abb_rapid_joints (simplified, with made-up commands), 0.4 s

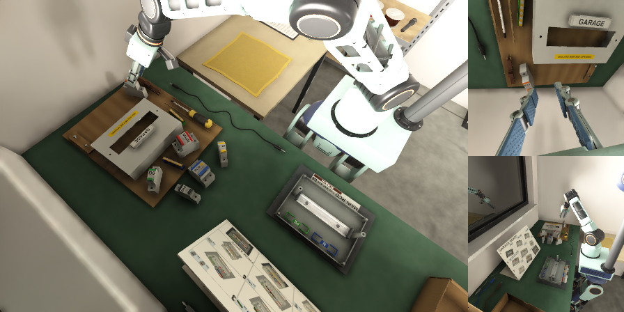R joints 31 46 -46 85 54 38 -30, 375 -612 203, 25 -44 -86, 91 41 5, 37. Torso joints 410. Base. Camera 606 -60 755, -36 -23 -91, -63 77 6
MoveAbsJ [31.4,45.8,-46.0,84.7,54.1,37.5,-30.0], v10, fine, tool0;
g_MoveTo 36.7;
Set_torso [410.5];
Set_base [0.0,0.0,0.0];

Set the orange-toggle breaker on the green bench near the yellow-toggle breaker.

MoveAbsJ [41.9,56.9,-43.6,71.5,56.4,39.8,-32.4], v300, fine, tool0;
Set_torso [409.5];
Set_base [-0.2,0.0,0.0];
